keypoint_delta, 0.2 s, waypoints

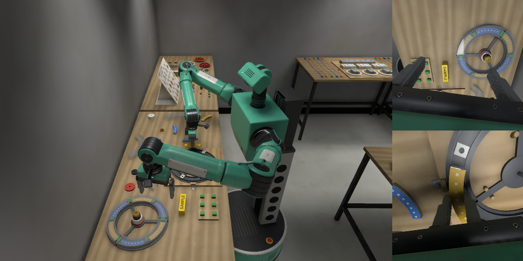R -30 1024 1301, 1 100 0, -1 0 -100, 23. L -156 764 671, 0 100 0, -98 0 22, 110. Base. Camera 1104, 0 58 82, 100 1 0

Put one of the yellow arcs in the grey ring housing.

R508514492500499477501499523 L500501499 B500500500
